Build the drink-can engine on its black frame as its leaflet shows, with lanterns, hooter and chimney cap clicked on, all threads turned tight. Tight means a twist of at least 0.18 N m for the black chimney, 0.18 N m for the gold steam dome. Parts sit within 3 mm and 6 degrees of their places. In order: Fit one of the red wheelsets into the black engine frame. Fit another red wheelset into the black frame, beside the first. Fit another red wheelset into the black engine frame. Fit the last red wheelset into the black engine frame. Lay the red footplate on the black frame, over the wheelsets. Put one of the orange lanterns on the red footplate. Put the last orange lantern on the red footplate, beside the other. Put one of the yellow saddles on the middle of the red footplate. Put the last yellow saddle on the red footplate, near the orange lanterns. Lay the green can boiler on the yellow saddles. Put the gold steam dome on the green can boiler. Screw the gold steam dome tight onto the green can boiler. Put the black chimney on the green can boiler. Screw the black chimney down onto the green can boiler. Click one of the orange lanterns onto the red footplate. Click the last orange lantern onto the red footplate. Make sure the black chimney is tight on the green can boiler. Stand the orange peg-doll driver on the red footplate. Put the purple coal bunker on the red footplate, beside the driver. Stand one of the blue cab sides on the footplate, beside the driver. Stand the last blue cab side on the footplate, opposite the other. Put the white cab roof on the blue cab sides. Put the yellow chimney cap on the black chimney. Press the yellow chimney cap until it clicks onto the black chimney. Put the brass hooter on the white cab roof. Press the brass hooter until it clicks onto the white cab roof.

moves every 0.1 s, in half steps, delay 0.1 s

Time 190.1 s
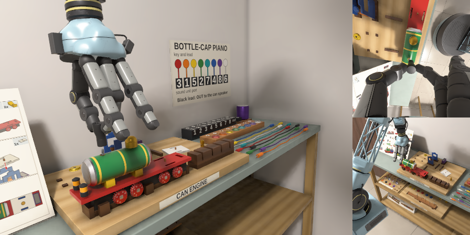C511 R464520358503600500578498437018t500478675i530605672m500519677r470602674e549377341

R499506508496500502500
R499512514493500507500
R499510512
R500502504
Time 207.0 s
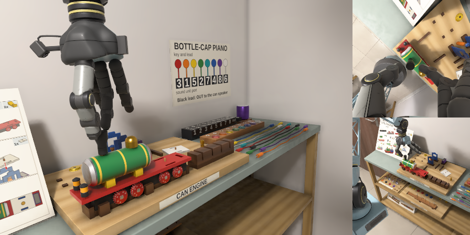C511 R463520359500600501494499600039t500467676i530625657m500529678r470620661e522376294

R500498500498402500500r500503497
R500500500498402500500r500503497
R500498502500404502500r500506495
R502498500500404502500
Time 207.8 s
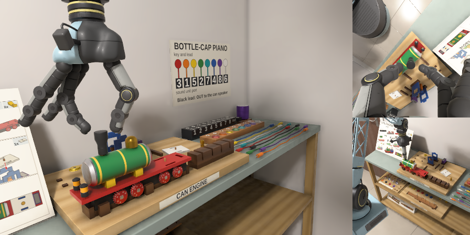C511 R463520359499600501400499503039t500467676i530625657m500529678r470622659e532372311

R500498502500398500500r500504496
R500500500500400500500e521500536
R502500500500400500500
R500500500500398500500r500503497
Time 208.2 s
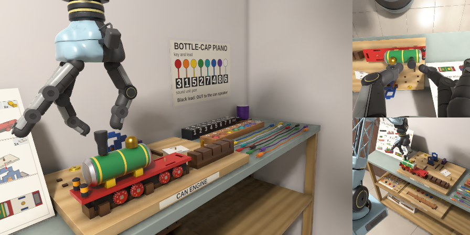C511 R463520359500600501426500433039t500467676i530625657m500529678r470622660e537372319

R500500500498398500500r500503497
R500500500498400500500e523506538
R500504500500400502500
R500510500500398502500r500503497
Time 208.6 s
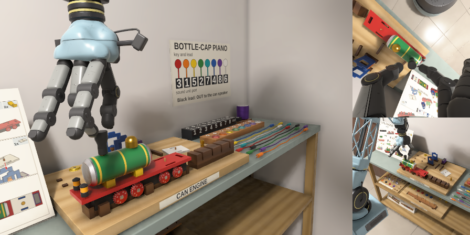C511 R463520359500600500493500400039t500467676i530625657m500529678r470621660e542373328

R500514502500398500500
R500512502500400500500
R500512498500400502500r500503497
R502512498500402502500e517518541
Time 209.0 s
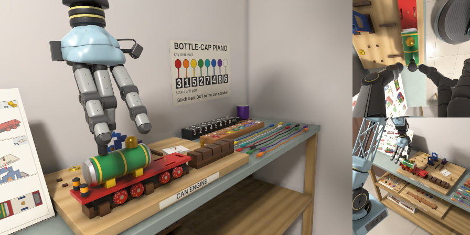C511 R463522359500600500564500423039t500467676i530625657m500529678r470620661e546376337

R500508502500434500500r500503497e510512525
R500504500500474500500r500503497e503506510
Rr500503497
Rr500503497
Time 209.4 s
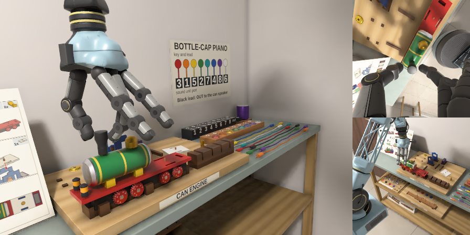C511 R463524359500600500593501463039t500467676i530625657m500529678r470618663e549379343

hold
Rr500505496
Rt500503500m500498501r500509492
Rt500507500m500495501
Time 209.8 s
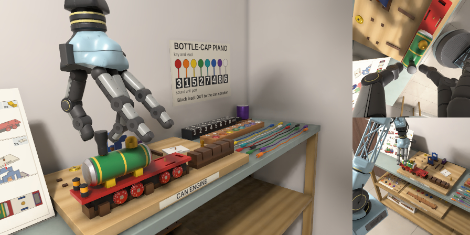C511 R463524359499600500593501463039t500467676i530625657m500529678r470616664e549379343

Rt500510500m500491500
Rt500507500m500494500
Rt500506500m500494500
Rt500502499m500497499
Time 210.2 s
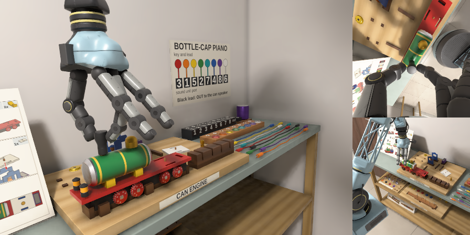C511 R463524359499600500593501462024t500476676i530625657m500523678r470620661e549379343

Rt500509497i500496504m500485495r500502498
Rt500515494i500493506m500475489r500498501
R500498500500502500500t500518492i500493506m500471487r500495504
R500498498500512500500t500518492i500492506r500494504e505504510
